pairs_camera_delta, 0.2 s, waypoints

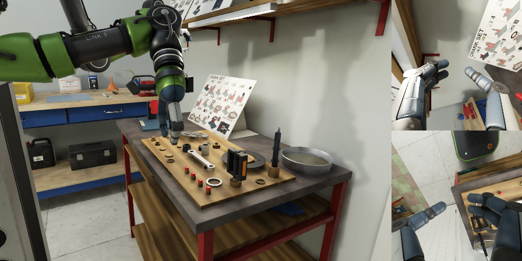R -51 21 514, 0 95 30, -27 -29 92, 35, tips 0 -26 129, 12 26 131, -12 26 131. L -42 -424 1183, 67 9 73, -22 97 8, 30, tips 0 24 145, 12 -23 146, -12 -23 146. Base. Camera 1223, 1 -95 -30

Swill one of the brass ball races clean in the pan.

R: grip=-1 thumb thumb_x=+0 thumb_y=+0 thumb_z=+0 index index_x=+0 index_y=+0 index_z=+0 middle middle_x=+0 middle_y=+0 middle_z=+0 | L: grip=+1 thumb thumb_x=+0 thumb_y=+0 thumb_z=+0 index index_x=+0 index_y=+0 index_z=+0 middle middle_x=+0 middle_y=+0 middle_z=+0 | base forward=+0 left=+0 turn_left=+0.6
